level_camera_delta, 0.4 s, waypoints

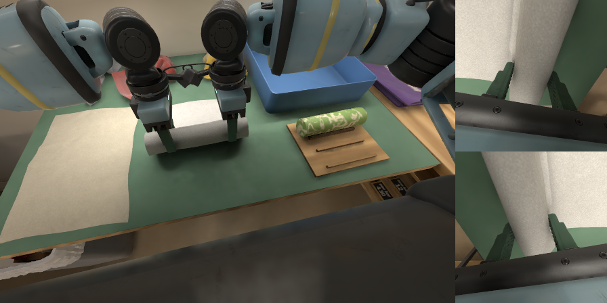R 5 333 278, 4 99 -14, -20 14 97, 52. L -137 332 247, 3 99 -15, 20 -15 -97, 52. Base. Head -12 58. Camera 388, 0 85 53, 100 0 0

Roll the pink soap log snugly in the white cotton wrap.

R502498493525501506497 L502497492525501505497 B500500500 E500500
